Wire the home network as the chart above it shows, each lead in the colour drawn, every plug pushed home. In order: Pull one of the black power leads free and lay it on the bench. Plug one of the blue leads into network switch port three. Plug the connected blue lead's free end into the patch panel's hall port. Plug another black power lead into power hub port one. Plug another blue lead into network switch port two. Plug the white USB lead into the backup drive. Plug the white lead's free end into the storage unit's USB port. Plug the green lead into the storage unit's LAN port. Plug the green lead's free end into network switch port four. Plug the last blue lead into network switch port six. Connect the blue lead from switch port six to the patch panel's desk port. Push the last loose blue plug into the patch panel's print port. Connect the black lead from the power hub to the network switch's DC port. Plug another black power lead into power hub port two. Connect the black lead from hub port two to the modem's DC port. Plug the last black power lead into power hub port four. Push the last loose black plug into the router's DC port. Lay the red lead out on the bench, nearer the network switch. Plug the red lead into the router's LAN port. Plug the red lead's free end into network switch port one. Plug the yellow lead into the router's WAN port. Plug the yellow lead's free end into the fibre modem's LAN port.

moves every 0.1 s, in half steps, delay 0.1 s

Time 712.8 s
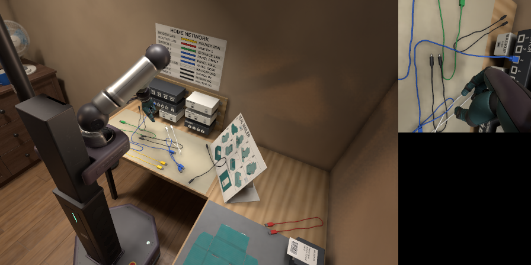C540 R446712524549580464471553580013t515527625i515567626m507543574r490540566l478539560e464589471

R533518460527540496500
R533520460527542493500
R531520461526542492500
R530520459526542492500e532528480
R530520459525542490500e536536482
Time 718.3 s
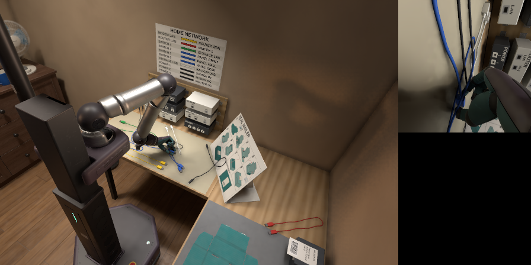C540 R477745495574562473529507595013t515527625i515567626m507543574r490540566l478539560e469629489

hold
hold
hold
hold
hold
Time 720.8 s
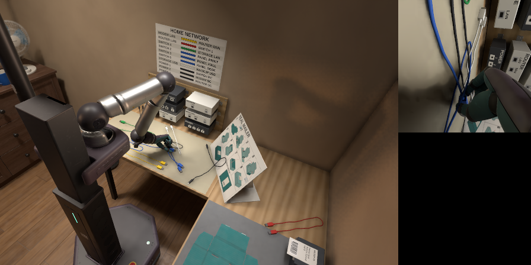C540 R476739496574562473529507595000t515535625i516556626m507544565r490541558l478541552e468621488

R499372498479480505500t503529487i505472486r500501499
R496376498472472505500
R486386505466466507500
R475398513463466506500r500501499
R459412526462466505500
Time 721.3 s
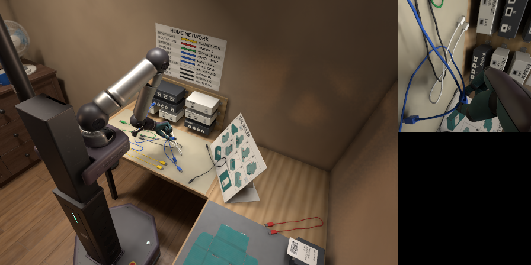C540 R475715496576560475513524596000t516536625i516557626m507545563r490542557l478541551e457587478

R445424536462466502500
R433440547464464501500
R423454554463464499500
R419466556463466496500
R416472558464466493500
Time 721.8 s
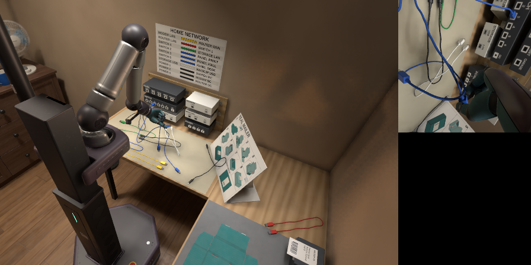C540 R463702505581554479490549587000t516536625i516557626m507545563r490543556l478541551e437572475

R416474558464466493500
R415474557464464491500
R417474555464464491500e449496518
R417474555465464488500e459504521
R417476555466466487500
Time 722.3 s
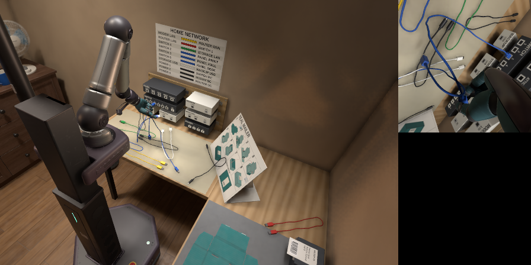C540 R447696517589544488475570567000t516536625i516557626m507545563r490543556l478541551e424569479

R416476554467466484500
R416476554466466482500
R417474553467464481500
R417476553468464478500
R420476553471464476500
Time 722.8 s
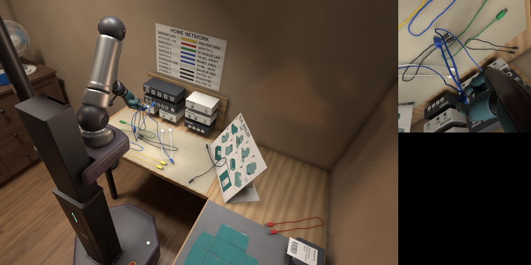C540 R430691529595532501470586542000t516536625i516557626m507545563r490543556l478541551e416573486

R425480560473466475500
R435484567475466474500e463542548
R450494579475466474500
R469504585476464473500
R491514589477464470500
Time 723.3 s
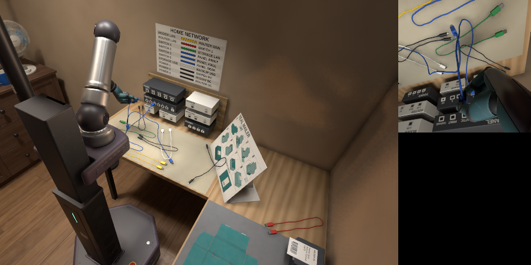C540 R416687544597517520479596518000t516536625i516557626m507545563r490543556l478541551e408581496

R509522591478464469500
R524530598482468471500
R535534603487472475500e491570547
R535532595491480484500e500566542
R530528582496488491500e504558534
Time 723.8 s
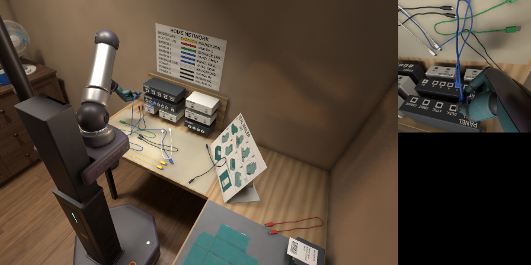C540 R418692565592502540497600502000t516536625i516557626m507545563r490543556l478541551e405595506

R519516552
hold
hold
R502498499500498500500
hold
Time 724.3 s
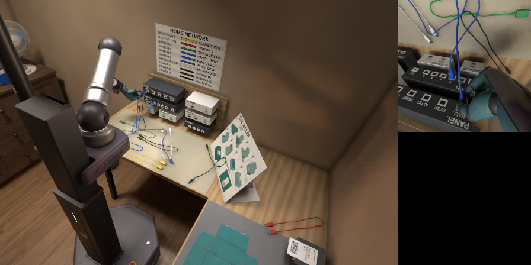C540 R421695574590500543500600500000t516536625i516557626m507545563r490543556l478541551e405599508

hold
hold
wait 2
R502498496503498505500
R503496498505494511500
R504496499509492516500
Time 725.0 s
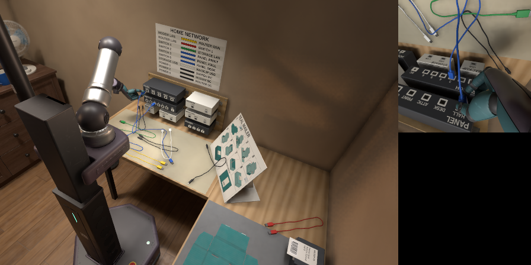C540 R422695574590501544499600501000t516536625i516557626m507545563r490543556l478541551e406598507

R504494499510492518500
R504496502
R503496505
R505498507
R505498507501500502500
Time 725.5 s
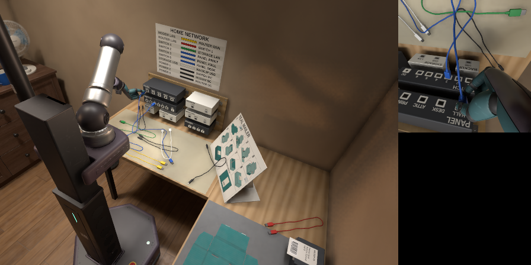C540 R422695575588506548490599505000t516536625i516557626m507545563r490543556l478541551e409595506

R505498504
hold
hold
R502498496
R499498491
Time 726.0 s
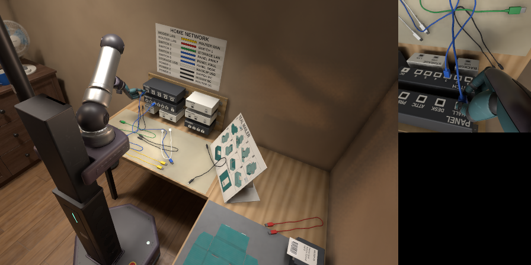C540 R422695576588507547489599505000t516536625i516557626m507545563r490543556l478541551e409595506

R496498488
R495498486
hold
hold
R499498496
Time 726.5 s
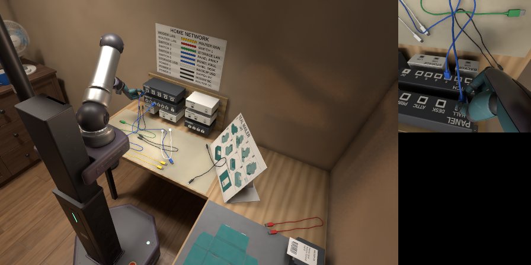C540 R422695574588507548490599506000t516536625i516557626m507545563r490543556l478541551e409594505

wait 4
R502498496
hold
hold
R502498496
hold
hold
R502500496507494495500
R502502496512490492500
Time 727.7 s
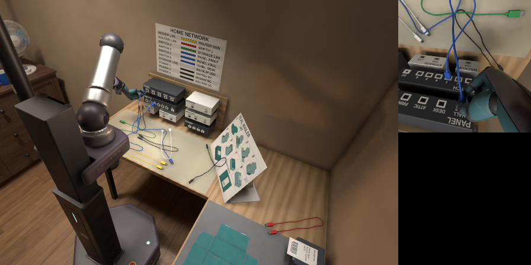C540 R422695574588506548490599506000t516536625i516557626m507545563r490543556l478541551e409594505

R502504496516484489500
R504506495518484487500
R504506495518484487500
R504506495518484487500e487514509
R504504495518484487500
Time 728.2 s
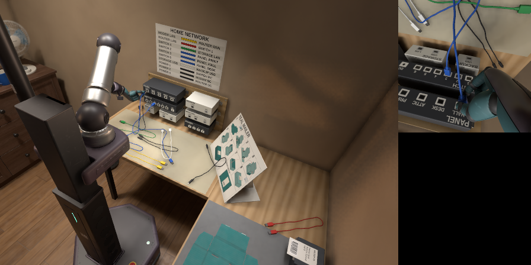C540 R422695574582492557497598517000t516536625i516557626m507545563r490543556l478541551e405595506

R504506495519484489500
R502504496514488493500
hold
hold
hold
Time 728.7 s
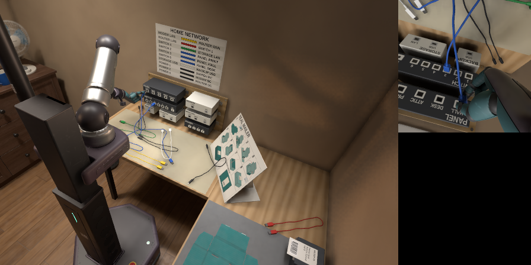C540 R422696574577483562500597525000t516536625i516557626m507545563r490543556l478541551e403597507

hold
R502498499502500499500t501529488m500500499
R503496501
R504496502503500501500
R505496504
R506498505
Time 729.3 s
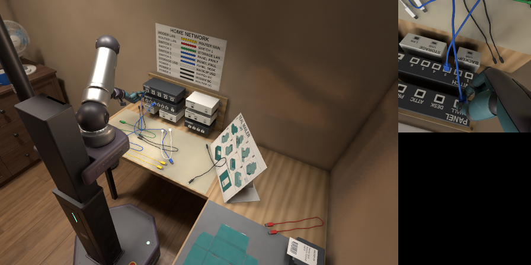C540 R423696574577483562501596526000t515536625i516557626m507545563r490543556l478541551e403597507

R506498505
hold
R503498501
hold
hold
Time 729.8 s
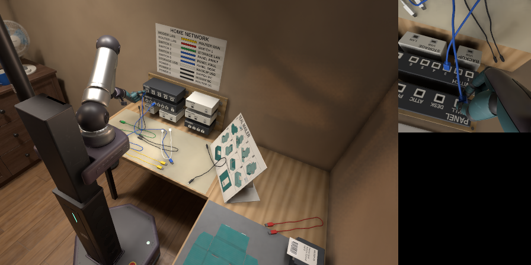C540 R423696576577483562500596527000t515536625i516557626m507545563r490543556l478541551e404598507

R498498494
R496498491
R495498486
R495498486
R496498488
hold
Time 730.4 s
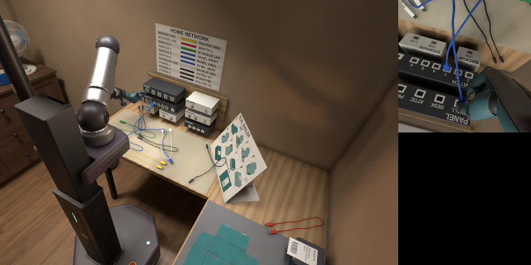C540 R423696574577483562500596527000t515536625i516557626m507545563r490543556l478541551e403597507

hold
hold
hold
R503498498503494498500
R503500498504488495500
R504502499504484495500
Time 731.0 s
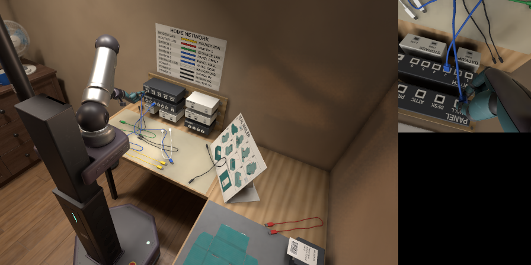C540 R422696574576482563500596527000t515536625i516557626m507545563r490543556l478541551e403597507

R504502499504482495500
R504502499504480495500
R505500497504480495500
R503500498
R503500498502492499500
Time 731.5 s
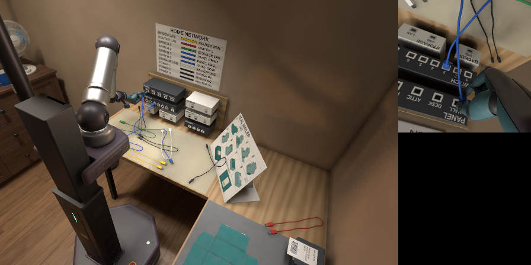C540 R423696574566478571500595530000t515536625i516557626m507545563r490543556l478541551e403597507

hold
hold
R501498497
hold
R501498497500496500500
R502498499499490498500
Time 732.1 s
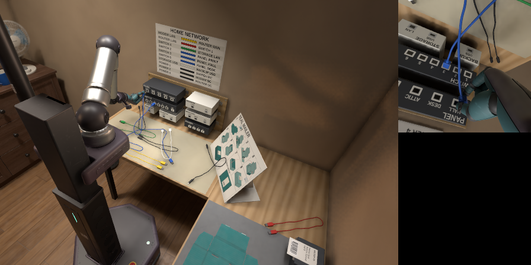C540 R423696574565477573500595530000t515536625i516557626m507545563r490543556l478541551e404597507

R504498499498488497500t503529487
R506498501
R505496504
R505496507
hold
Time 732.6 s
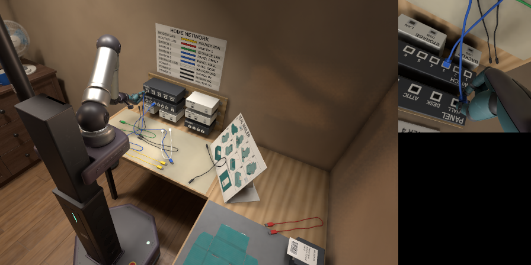C540 R423696575560477576500596529000t516536625i516557626m507545563r490543556l478541551e404597507

R504498502
hold
hold
hold
R501500497502500499500t503533484i506468483
R499500498504500499500t504536481i507465480
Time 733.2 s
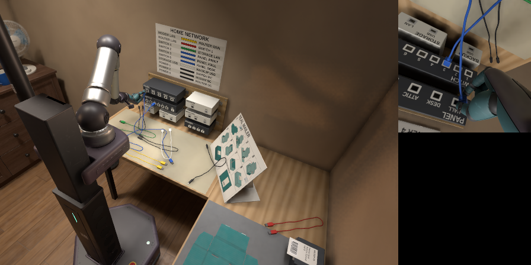C540 R424696576560477576500596529000t515536625i516557626m507545563r490543556l478541551e405597507

R501500502t504537481i507464480
R503498505500500500500i507464479
R506496505497500502500
R507494507494498502500
R507494510493498505500
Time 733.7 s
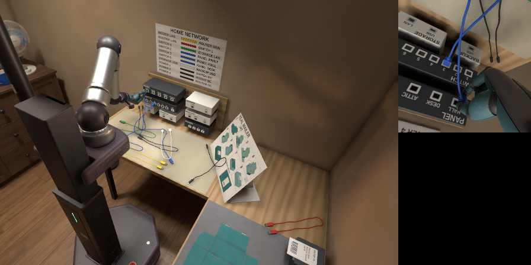C540 R424696577560477577499596529000t516536625i516557626m507545563r490543556l478541551e405597507

R508494512492498503500
R508494512495500503500
R511494512497500502500
R510496510
R508496509498500501500
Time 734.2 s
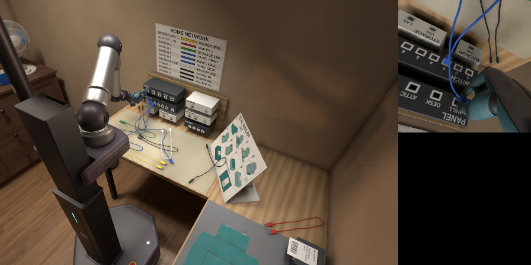C540 R425696579560481578497597525000t516537625i516557626m507545563r490543556l478541551e406595506

hold
hold
hold
R505496504
hold
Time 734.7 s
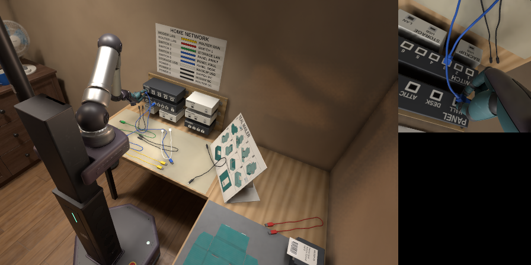C540 R425696579560482578497597525000t515536625i516556626m507545563r490543556l478541551e407595506

hold
hold
hold
hold
hold
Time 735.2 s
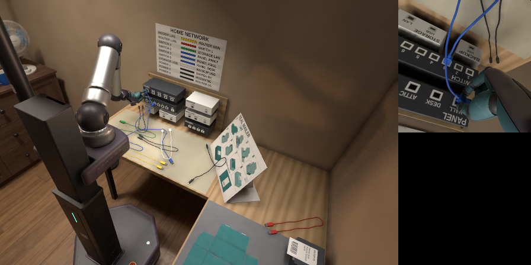C540 R425696579560482578497597525000t515536625i516556626m507545563r490543556l478541551e407595506

hold
hold
hold
hold
Rt507537480i507465480
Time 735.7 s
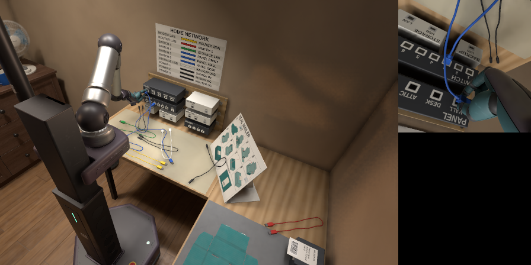C540 R425696579560482578497597525000t513536625i517556626m507545563r490543556l478541551e407595506

hold
hold
hold
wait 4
Rt509538481i507466481
hold
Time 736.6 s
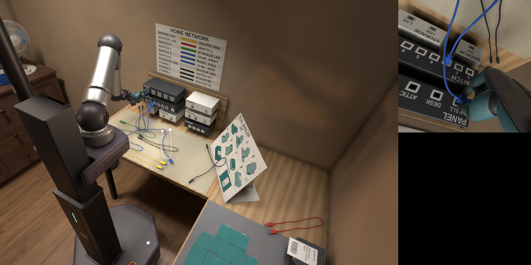C540 R425696579560482578497597525000t513536624i516556626m507545562r490543556l478541551e407595506

hold
hold
hold
hold
hold
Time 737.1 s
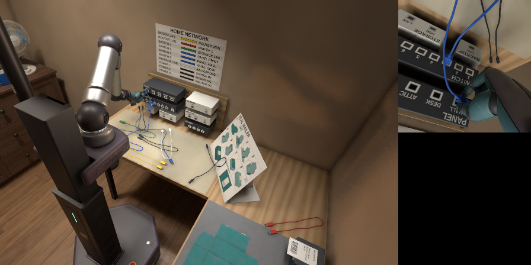C540 R425696579560482578497597525000t515535625i516555626m507545562r490543556l478541551e407595506

hold
hold
hold
hold
hold
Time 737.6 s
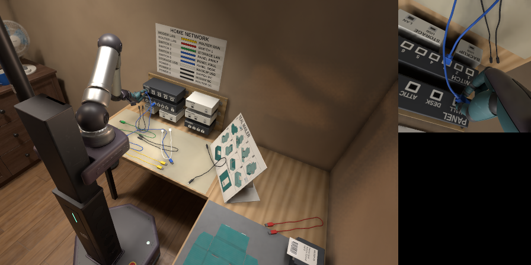C540 R425696579560482578497597525000t516535625i516555625m507545562r490543556l478541551e407595506

hold
hold
hold
hold
hold
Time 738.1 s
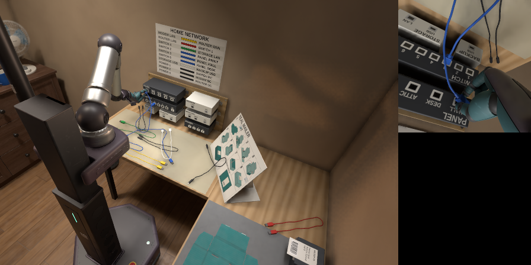C540 R425696579560482578497597525000t517535625i516555625m507545562r490543556l478541551e407595506

hold
hold
hold
hold
hold
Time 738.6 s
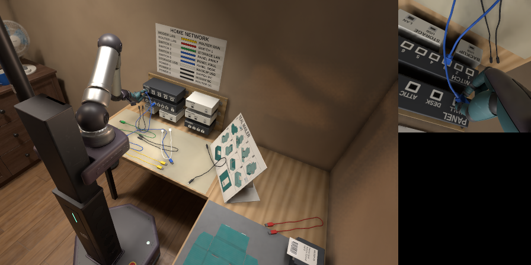C540 R425696579560482578497597525000t517535625i516555625m507545562r490543556l478541551e407595506

hold
hold
Rt504539480i507468482
hold
hold
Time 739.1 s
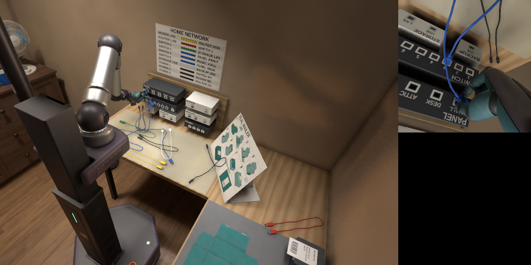C540 R425696579560482578497597525000t517535625i516555625m507545562r490543556l478541551e407595506

hold
hold
hold
hold
hold
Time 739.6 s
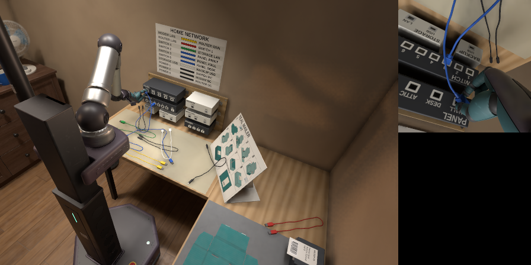C540 R425696579560482578497597525000t516535625i516555625m507545562r490543556l478541551e407595506

hold
hold
hold
hold
hold
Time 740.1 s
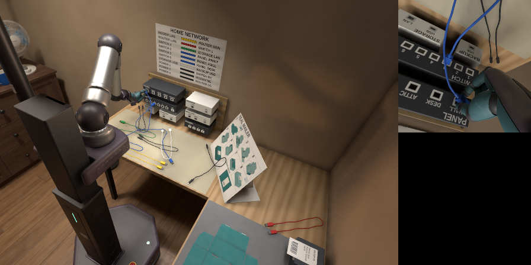C540 R425696579560482578497597525000t516535625i516555625m507545562r490543556l478541551e407595506

hold
hold
hold
hold
hold
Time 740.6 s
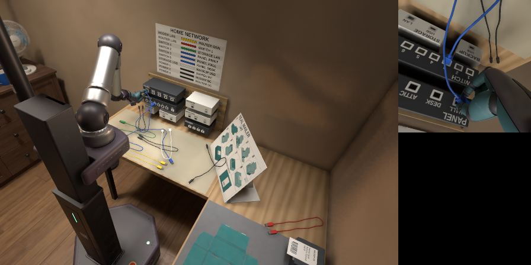C540 R425696579560482578497597525000t515535625i516555625m507545562r490543556l478541551e407595506

hold
hold
hold
hold
hold
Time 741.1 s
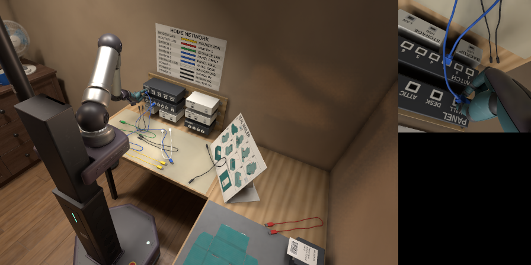C540 R425696579560482578497597525000t514535625i516555625m507545562r490543556l478541551e407595506

hold
hold
hold
hold
hold
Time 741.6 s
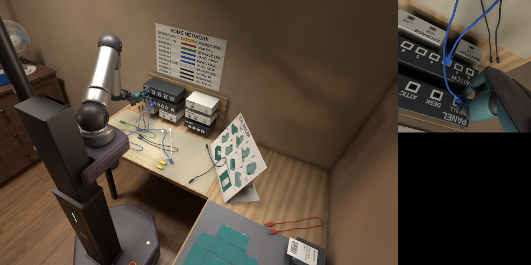C540 R425696579560482578497597525000t513535625i516555625m507545562r490543556l478541551e407595506

hold
Rt509539479
hold
hold
hold
hold
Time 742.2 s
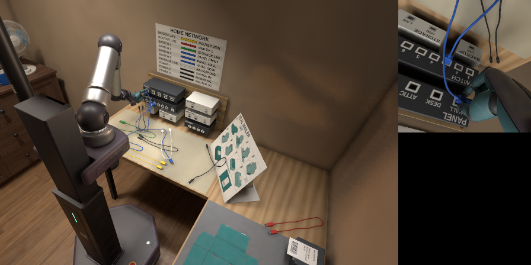C540 R425696579560482578497597525000t513536624i516555625m507545562r490543556l478541551e407595506

hold
hold
hold
Rt511539479
hold
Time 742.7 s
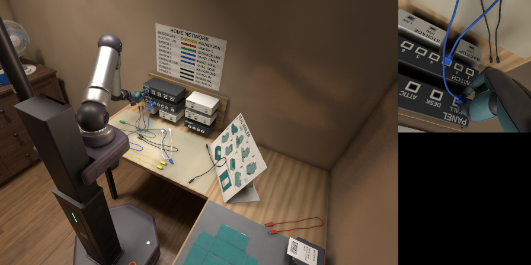C540 R425696579560482578497597525000t512536624i516555625m507545562r490543556l478541551e407595506

hold
R505498504
hold
hold
hold
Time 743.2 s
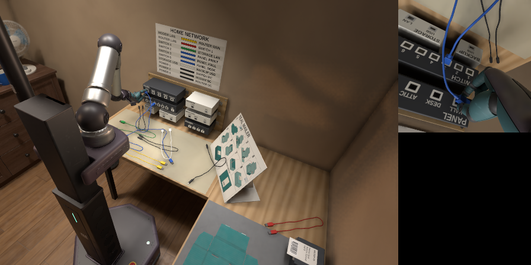C540 R425696579560482578497597525000t513535625i516555625m507545562r490543556l478541551e407595506

Rt511540479i507469483
hold
hold
hold
hold
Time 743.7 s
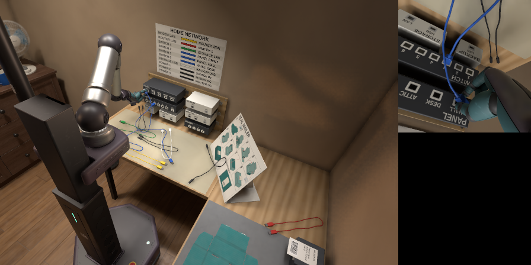C540 R425696579560482578497597525000t518535625i516555625m507545562r490543556l478541551e407595506

hold
Rt502540478
hold
Rt497538480i507468483
hold
